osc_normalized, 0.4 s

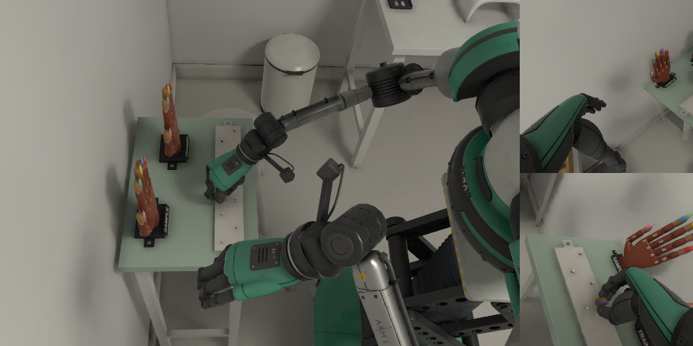R 546 -142 33, 12 -12 -98, 78 63 2, 12, tips 15 32 125, 24 58 126, 7 60 125, -10 40 67, -22 39 60. L 477 218 375, 0 0 -100, -100 0 0, 96, tips 15 12 123, 21 -106 124, 4 -106 125, -13 -107 122, -28 -104 102. Base. Camera 494 484 1023, -3 -58 -82, -100 -5 7

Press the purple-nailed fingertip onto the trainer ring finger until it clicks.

[0.001, 0.001, 0.040, 0.000, 0.000, 0.000, 1.00, 0.005, 0.091, -0.023, -0.006, -0.005, -0.012, -0.006, -0.045, -0.010, 0.000, 0.000, -0.019, 0.005, 0.001, -0.017, 0.000, 0.000, 0.000, 0.000, 0.000, 0.000, -1.00, 0.000, 0.000, 0.000, 0.000, 0.000, 0.000, 0.000, 0.000, 0.000, 0.000, 0.000, 0.000, 0.000, 0.000, 0.000, 0.000, 0.000, 0.000]
